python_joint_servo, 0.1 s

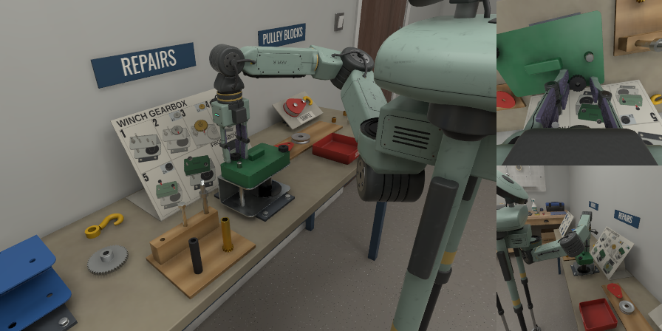R joints 54 113 -69 115 -61 98 78, 610 72 161, 0 0 -100, 17 99 0, 37. Torso joints 573. Base. Camera 37 610 536, 62 -63 -47, -73 -68 -5
arm.servo_j([0.935, 1.965, -1.208, 2.010, -1.060, 1.705, 1.356])
arm.gripper.move(0.037)
torso.move(0.573)
base.move(0.000, 0.000, 0.000)

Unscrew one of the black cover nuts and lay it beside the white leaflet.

arm.servo_j([0.937, 1.963, -1.207, 2.012, -1.061, 1.705, 1.351])
